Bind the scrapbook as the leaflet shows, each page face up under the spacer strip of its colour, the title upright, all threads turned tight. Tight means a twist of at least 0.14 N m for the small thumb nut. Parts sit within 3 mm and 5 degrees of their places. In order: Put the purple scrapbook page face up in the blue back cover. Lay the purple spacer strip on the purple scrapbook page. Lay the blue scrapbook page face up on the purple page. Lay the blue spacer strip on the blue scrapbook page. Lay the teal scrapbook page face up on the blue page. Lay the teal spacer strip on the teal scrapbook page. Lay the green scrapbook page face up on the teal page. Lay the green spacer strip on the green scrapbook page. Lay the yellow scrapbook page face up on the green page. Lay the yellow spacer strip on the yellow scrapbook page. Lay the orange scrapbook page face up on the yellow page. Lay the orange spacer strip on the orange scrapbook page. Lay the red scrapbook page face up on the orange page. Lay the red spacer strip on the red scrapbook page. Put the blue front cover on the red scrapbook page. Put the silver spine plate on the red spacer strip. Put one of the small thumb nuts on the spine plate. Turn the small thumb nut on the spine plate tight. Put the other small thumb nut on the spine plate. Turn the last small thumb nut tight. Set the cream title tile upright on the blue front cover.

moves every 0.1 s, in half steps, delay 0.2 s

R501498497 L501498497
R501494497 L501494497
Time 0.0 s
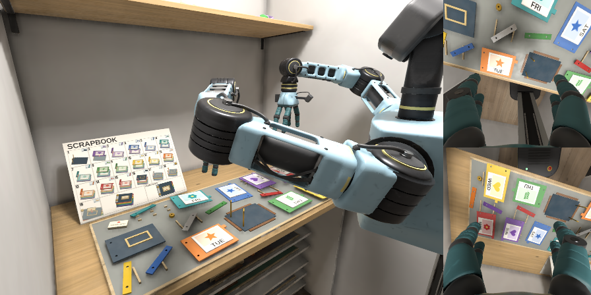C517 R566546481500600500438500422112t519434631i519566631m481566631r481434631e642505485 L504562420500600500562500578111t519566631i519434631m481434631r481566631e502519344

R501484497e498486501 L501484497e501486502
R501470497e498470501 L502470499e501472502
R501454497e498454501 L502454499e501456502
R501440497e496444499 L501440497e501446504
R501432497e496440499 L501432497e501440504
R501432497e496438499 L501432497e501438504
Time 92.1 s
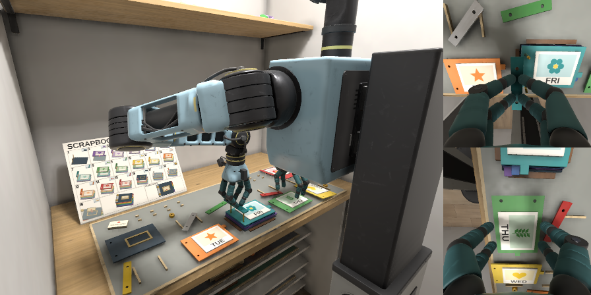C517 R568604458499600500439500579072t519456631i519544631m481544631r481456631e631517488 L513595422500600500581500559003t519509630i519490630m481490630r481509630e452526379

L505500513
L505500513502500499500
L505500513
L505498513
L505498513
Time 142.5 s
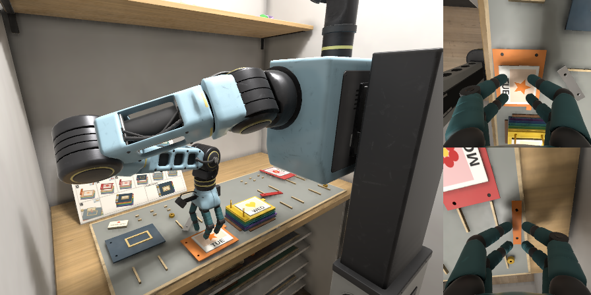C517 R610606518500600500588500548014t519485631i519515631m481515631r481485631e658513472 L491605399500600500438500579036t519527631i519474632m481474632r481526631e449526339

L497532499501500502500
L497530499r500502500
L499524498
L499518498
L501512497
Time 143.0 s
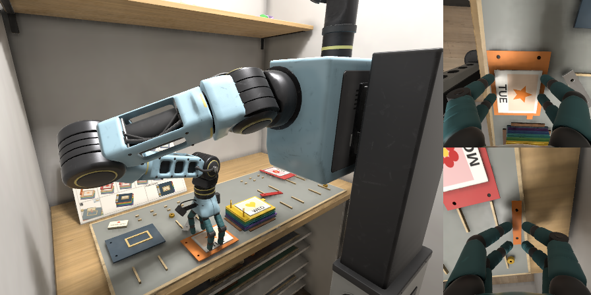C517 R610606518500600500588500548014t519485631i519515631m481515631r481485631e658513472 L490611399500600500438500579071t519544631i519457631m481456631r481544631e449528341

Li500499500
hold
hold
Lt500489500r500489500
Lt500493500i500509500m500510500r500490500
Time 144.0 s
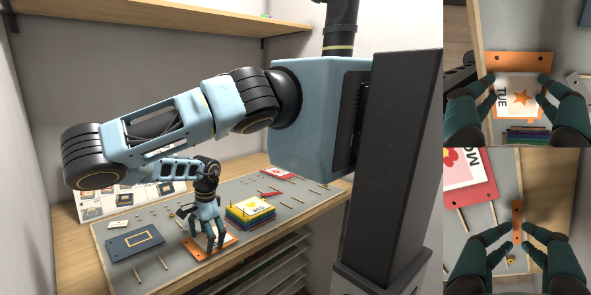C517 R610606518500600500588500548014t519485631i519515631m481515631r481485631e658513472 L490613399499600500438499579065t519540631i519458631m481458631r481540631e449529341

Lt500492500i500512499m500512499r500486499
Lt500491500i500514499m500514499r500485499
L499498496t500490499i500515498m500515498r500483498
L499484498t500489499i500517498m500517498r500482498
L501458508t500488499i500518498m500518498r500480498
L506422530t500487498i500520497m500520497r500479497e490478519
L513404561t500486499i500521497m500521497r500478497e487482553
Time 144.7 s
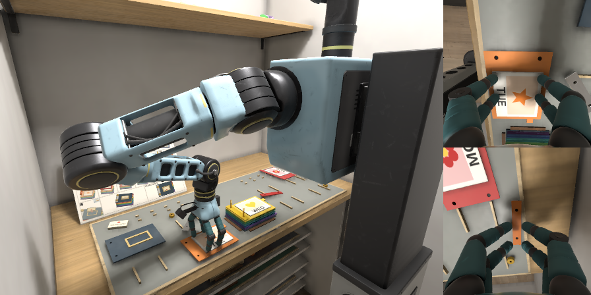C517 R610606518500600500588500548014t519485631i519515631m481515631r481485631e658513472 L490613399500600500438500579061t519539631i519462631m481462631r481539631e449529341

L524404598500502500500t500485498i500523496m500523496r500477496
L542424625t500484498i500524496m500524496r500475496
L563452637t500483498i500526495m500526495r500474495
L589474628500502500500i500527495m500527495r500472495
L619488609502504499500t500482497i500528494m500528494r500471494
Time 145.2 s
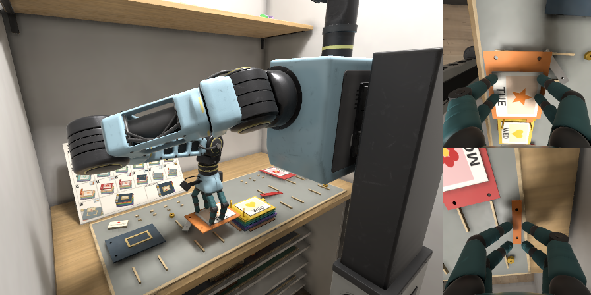C517 R610606518500600500588500548014t519485631i519515631m481515631r481485631e658513472 L493597413499600500439500579061t519539631i519462631m481461631r481538631e448527353

L637496581t500481497i500530493m500530494r500470493e567532648
L643498558t500480497i500531493m500531493r500469493
L627502536502502499500t500479496i500533492m500532492r500467492
L598508521t500478496i500534492m500534492r500466491
L564510507t500477496i500535491m500535491r500465491
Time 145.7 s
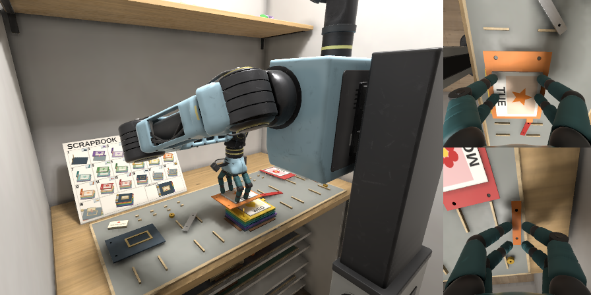C517 R610606518500600500588500548014t519485631i519515631m481515631r481485631e658513472 L515594434499600499440500580061t518539631i519462631m481461631r481538631e458534384

L534508501t500476495i500536490m500536490r500463490
Lt500475495i500538489m500538489r500462489
L506500498
hold
hold
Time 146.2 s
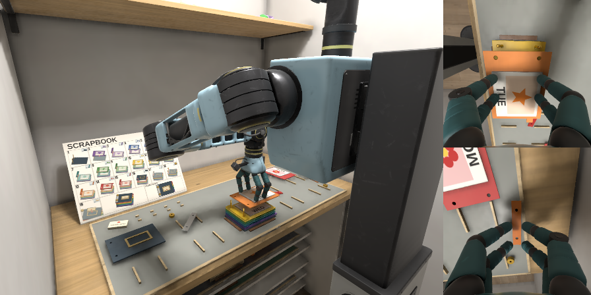C517 R610606518500600500588500548014t519485631i519515631m481515631r481485631e658513472 L529595437499600500441500580060t518538631i519461631m481461631r481538631e466537394

hold
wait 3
L497498497
L494498494
L488498491
L488498489
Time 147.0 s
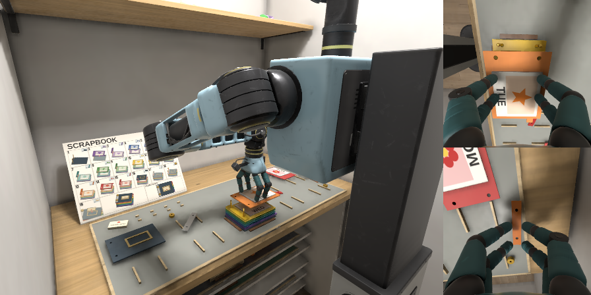C517 R610606518500600500588500548014t519485631i519515631m481515631r481485631e658513472 L529595437500600500441500580060t518539631i519461631m481461631r481538631e466537394

L486498490500502500500
L486498490
L486498490
L486498490
L488502491
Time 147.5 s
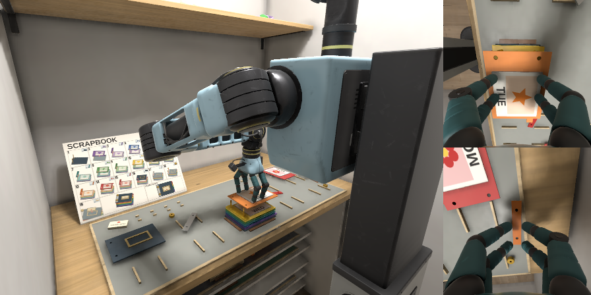C517 R610606518500600500588500548014t519485631i519515631m481515631r481485631e658513472 L526595435500600500441500581060t518539631i519461631m481461631r481538631e464537392

L494508494
L496512495
L499514496
L499514498
L499514498
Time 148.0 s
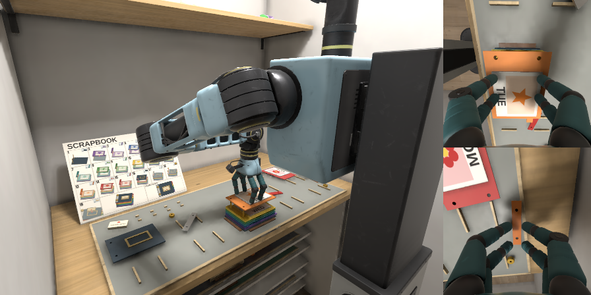C517 R610606518500600500588500548014t519485631i519515631m481515631r481485631e658513472 L525596435500600500441500581060t518539631i519461631m481461631r481538631e462537390

L501514497502500499500
L501514497
L501516496
L499516496
L499514498
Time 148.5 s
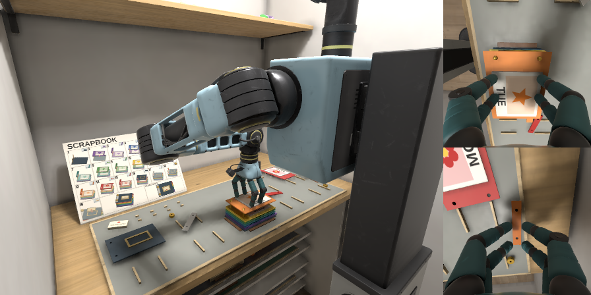C517 R610606518500600500588500548014t519485631i519515631m481515631r481485631e658513472 L525599435500600500441500581060t518539631i519461631m481461631r481538631e463538390

L499514498
L499514498
L499514498
L499514498
L499512498
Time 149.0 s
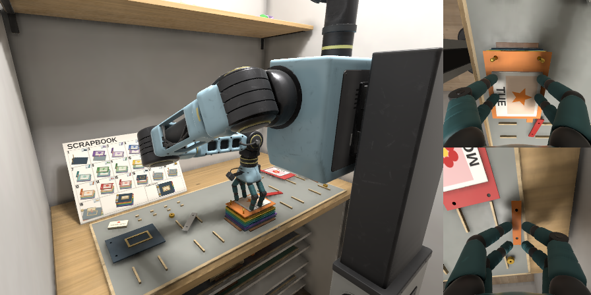C517 R610606518500600500588500548014t519485631i519515631m481515631r481485631e658513472 L525602435500600500441500581060t518539631i519461631m481461631r481538631e463539389

hold
L499504496
hold
hold
hold
R499508498 L501500497t500477495i500536490m500536490r500464490
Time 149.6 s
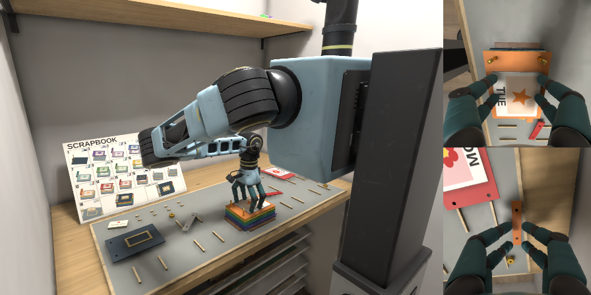C517 R610606518500600500588500548014t519485631i519515631m481515631r481485631e658513472 L525604435500600500441500581060t518539631i519462631m481461631r481538631e464540389

R499516498 L501498497t500487499i500521497m500521497r500479497
R499526498 Lt500501500i500502500m500502500r500498500
R497530499 L499496498t500506500i500494500m500494500r500507500
R497532499 L499490498t500507500i500492500m500493500r500508500
R498532501 L499484498m500493500
R497528499 L499470498i500497500m500497500r500503500
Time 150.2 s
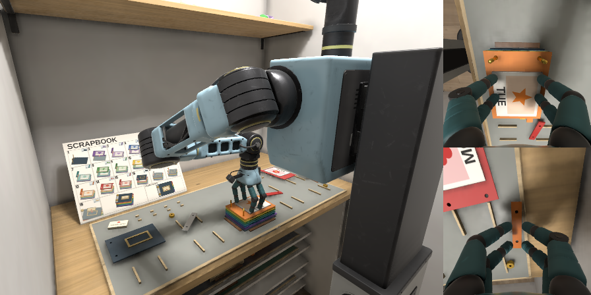C517 R610610518500600500588500548014t519485631i519515631m481515631r481485631e656514473 L525604435500600500441500581062t518540631i519461631m481461631r481539631e464540389

R499524498 L499458496
R499516498 L499452498
R499510498 L499452498
L501466497
hold
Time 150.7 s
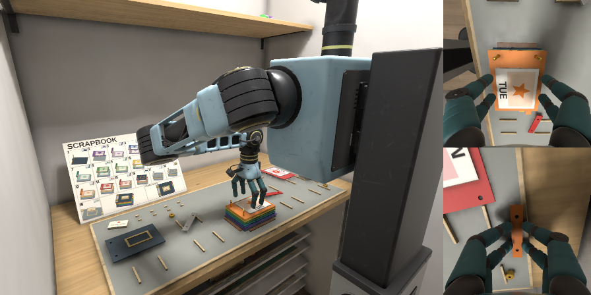C517 R610616519500600500588500548014t519485631i519515631m481515631r481485631e654515475 L525598435500600501441499581074t518545631i519455631m481455631r481545631e463538389

L499492498
hold
hold
hold
hold
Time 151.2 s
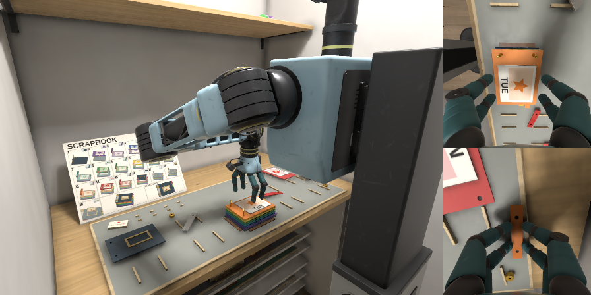C517 R610616519500600500588500548014t519485631i519515631m481515631r481485631e654516475 L525594435500600500441500581074t518545631i519455631m481455631r481545631e462536390

hold
Ri500495500
hold
Rt500501500i500499500m500498500r500501500
Rt500506498i500493497m500491497r500509497
hold
Ri500492497r500509497
Rt500504499i500493498m500493498
Rt500503499i500494498m500494498r500506498
Rt500503499i500492497m500492497r500508497
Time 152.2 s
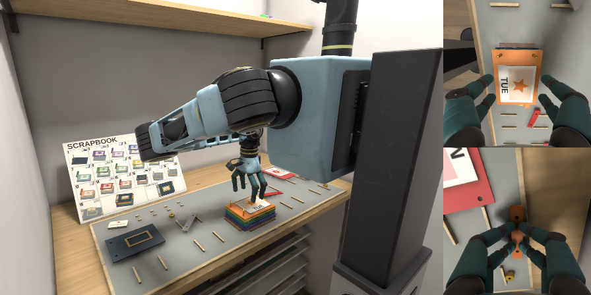C517 R610616519500600500588500548003t519490629i519510630m481510630r481490629e654516475 L525594435500600500441500581074t518545631i519455631m481455631r481545631e462536390

Rt500504498i500491496m500491496r500509496
Rt500505498i500490496m500490496r500510496
R501500496t500506498i500489495m500489495r500512495 L497500497t500492500i500507500m500507500r500493500
R501490496t500507497i500488494m500488494r500513494 L487500494t500487500i500512500m500512500r500489500
R498472494t500508497i500486494m500486494r500514494 L470500487t500487500i500512500m500512500r500489500
R488448483i500485493m500485493r500515493 L443500476t500488500i500512500m500512500r500489500
R472432468t500509496i500484492m500484492r500516492 L413502463t500495500i500506500m500505500r500489500
R446436443500498500500t500510495i500483491m500483491r500518491 L381502451t500495500i500505500m500505500r500495500
R425454418t500511494i500482490m500482490r500519490 L359504443t500499500i500501500m500501500
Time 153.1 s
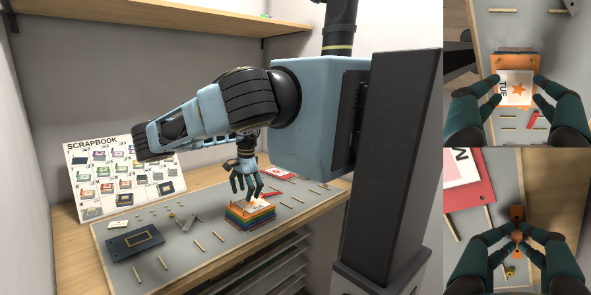C517 R609613518500600500588500548003t519490630i519509630m481509630r481490630e655515474 L521594433500600500441500581047t518531631i519467631m481467631r481534631e459536387

R403468398500496500500t500512494i500481489m500481489r500520489 L347504439t500493499i500511498m500512498r500490498
R389478384498496501500i500480489m500480489r500521489e469504528 L343504439t500499500i500502499m500501499r500498499
R382482376498494501500t500513494i500479488m500478488r500522488e451504541 L340504437t500493499i500511498m500511498r500488498
R381484372t500514493i500477487m500477487r500523487e436510548 L340504437t500502501i500498501m500498501r500502501
R381484372500496500500t500515493i500476486m500476486r500524486e419514554 L338504436r500503501
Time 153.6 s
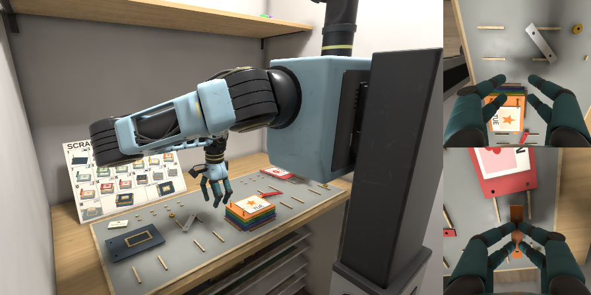C517 R594604503500600501587500549003t519490629i519509630m481509630r481490630e656513473 L494595423501600501441500581032t518524630i519476630m481476630r481524631e448529362

R382486370500496500500t500516492i500475485m500475485r500525485e405518557 L338504436501502502500
R380486370498494501500i500474484m500474484r500526484 L338504436
R380486370t500517491i500473483m500473483r500527483 L343508439
R381484372498496501500t500518490i500472482m500472482r500528482 L357520444
R380486370498496501500i500471481m500471481r500529481 L378534449
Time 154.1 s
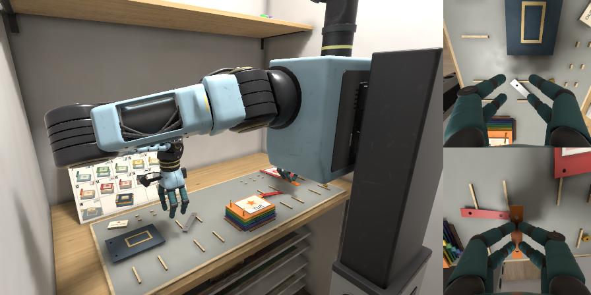C517 R570601478501600501585499552003t519490629i519509630m481509630r481490630e640516484 L461596411501600501442500581035t518526631i519474631m481474631r481525631e448519338

R380486370499494503500t500519489r500530480e331532513 L408538462499500503500
R380486370e327528497 L438534475
R381484372499496503500 L468522486
R385484373499496503500 L487512492
R393486383499496503500
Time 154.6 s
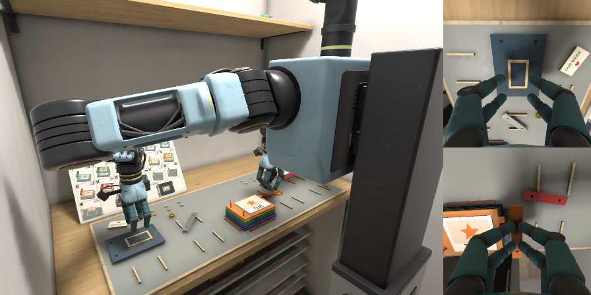C517 R545598452501600500583499555003t519490629i519509630m481509630r481490630e608523490 L438602402501600500442500582035t518526631i519474631m481474631r481526631e449518332

R409488398499496503500
R431494425
R455498450
R476500473
hold
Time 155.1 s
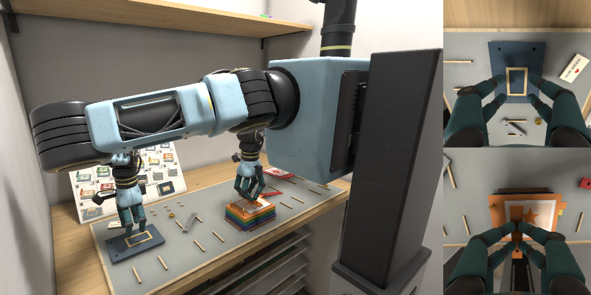C517 R524596430501600500582499557003t519490629i519509630m481509630r481490630e579527481 L435604401500600500442500582035t518526631i519474631m481474631r481526631e449518332

hold
hold
hold
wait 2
R505500502 L504498501
R506502504 L507498502
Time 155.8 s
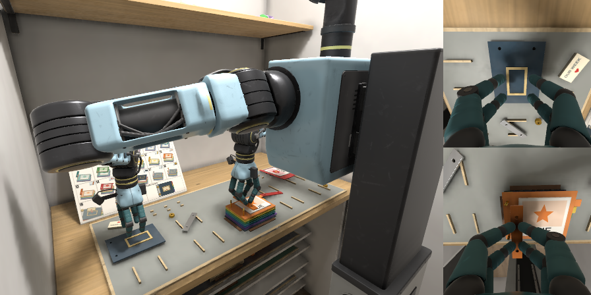C517 R520596427500600500582500557003t519490629i519509630m481509630r481490630e575528479 L436604401500600500442500582035t518526631i519474631m481474631r481526631e449518332

hold
R504500501
hold
hold
hold
hold
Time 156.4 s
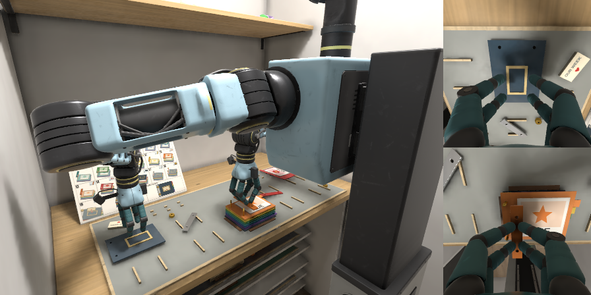C517 R521596427500600500582500557003t519490629i519509630m481509630r481490630e576528479 L436603402500600500442500581035t518526631i519474631m481474631r481526631e449518332

hold
R500500500
R496500501
R492498501500498500500
R488498502
R487498500
R485498501
R487498500
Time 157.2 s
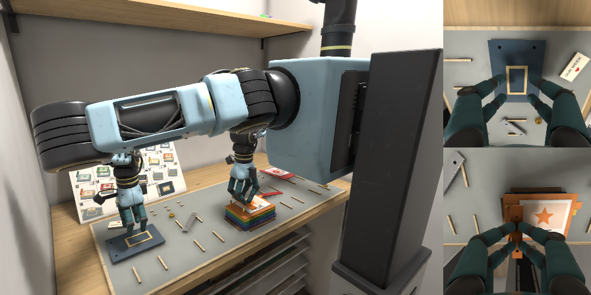C517 R519596427500600500582500558003t519490629i519509630m481509630r481490630e575528479 L436603402500600500442500582035t518526631i519474631m481474631r481526631e449518332

R488498502
R488498502
R488498502
R487498500
R490500501
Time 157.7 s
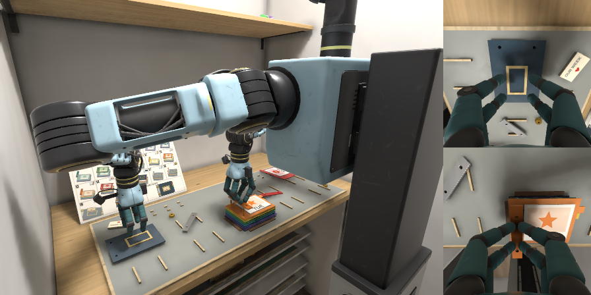C517 R516596428500600500581500558003t519490629i519509630m481509630r481490630e573528478 L436603402500600500442500582035t518526631i519474631m481474631r481526631e449518332

R494506500
R498510501
R500514500
R502514499
R502514499
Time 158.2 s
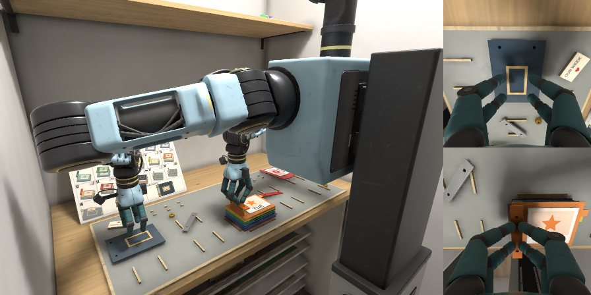C517 R514597428500600500581500558003t519490629i519509630m481509630r481490630e572528477 L436603402500600500442500582035t518526631i519474631m481474631r481526631e449518332

R504514499
R502514499
R502514499
R503514501
R503514501
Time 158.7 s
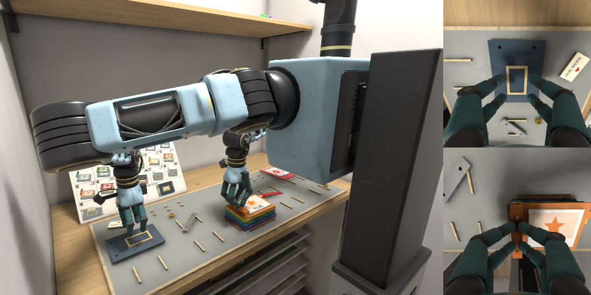C517 R514600428500600500581500558003t519490629i519509630m481509630r481490630e572529476 L436603402500600500442500582035t518526631i519474631m481474631r481526631e449518332

R504514499
R504514499
R504514499
R502512499
R502510499
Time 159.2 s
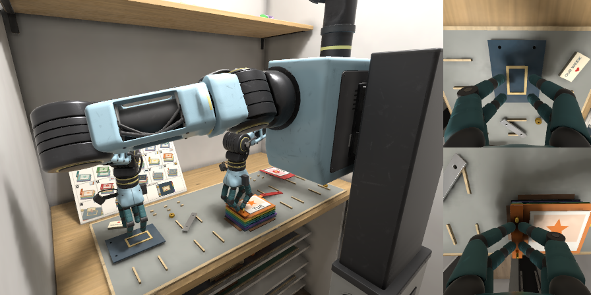C517 R514603428500600500581500558003t519490629i519509630m481509630r481490630e572531476 L436603402500600500442500582035t518526631i519474631m481474631r481526631e449518332

hold
hold
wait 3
R502502499502500499500
hold
hold
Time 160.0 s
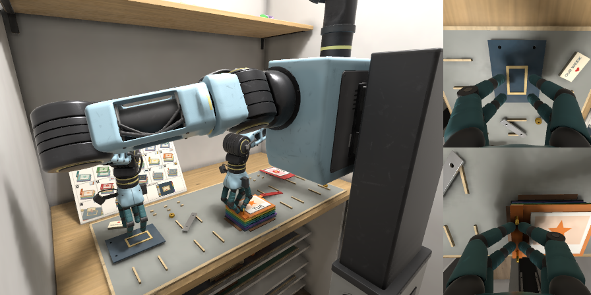C517 R514605428500600500581500558003t519490629i519509630m481509630r481490630e572532475 L436603402500600500442500582035t518526631i519474631m481474631r481526631e449518332

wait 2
R503500501t500513493i500478487m500478487r500523487
Rt500501498i500494496m500494496r500506496
R503498501t500492502i500508501m500508501r500492501
R504492501t500490503i500512502m500511502r500489502
R504484499t500490502i500512502m500512502r500488502
R504472499t500496500i500507501m500507501r500493501
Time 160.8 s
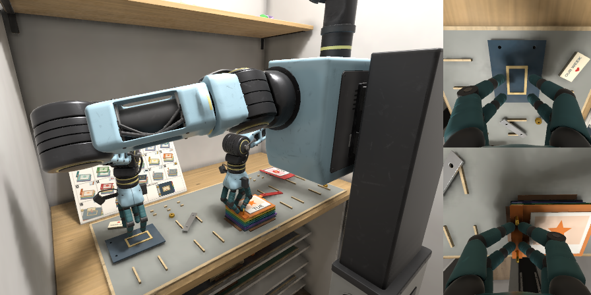C517 R514605428501600500581499558005t519489629i519509629m481510629r481490629e571532475 L436604402500600500442500582035t518526631i519474631m481474631r481526631e449518332

R502462499i500502500m500502500r500498500
R503452501
R506450506500504500500r500501500
R516462522500518500500
R528480543500538500500
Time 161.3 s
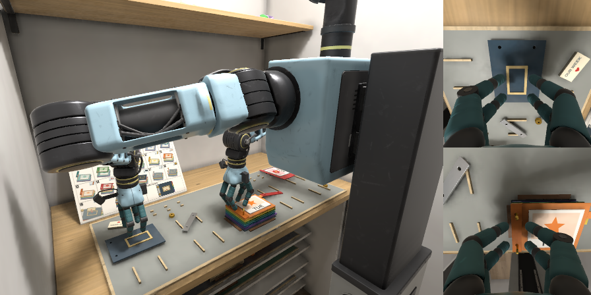C517 R514599428500600501581499558024t519480631i519520631m481520631r481479631e572529476 L436603402500600500442500582035t518526631i519474631m481474631r481526631e449518332

R547496575499564498500
R564506605501590497500
R581510628501610496500
R590512642501622496500
R595514649501628496500
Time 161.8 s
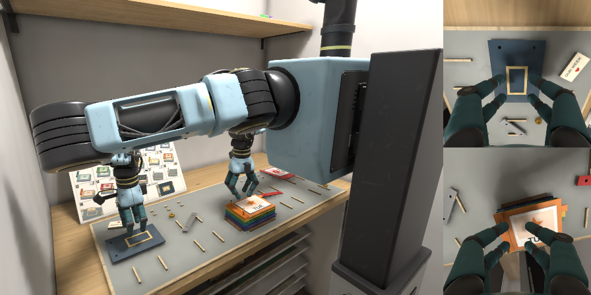C517 R520595438501600500595499531024t519480631i519520631m481520631r481480631e581527482 L436604402500600500442500582035t518526631i519474631m481474631r481526631e449518332

R596514653501632496500
R596516653499632496500
R596514653499632496500
R597514655499632496500e608484494
R597514655499632496500e594482490
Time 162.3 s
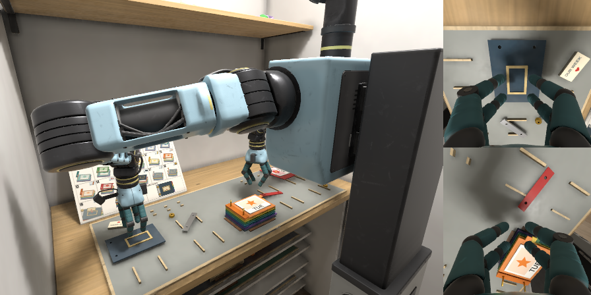C517 R538598468502600498585497447024t519480631i519520631m481520631r481480631e609527489 L436603402500600500442500582035t518526631i519474631m481474631r481526631e449518332

R597514655499632496500e578484487
R597514655497632499500e567490485
R597514655497632499500e556492485
R595514651498630501500e540494488
R589512638500620500500e523494494
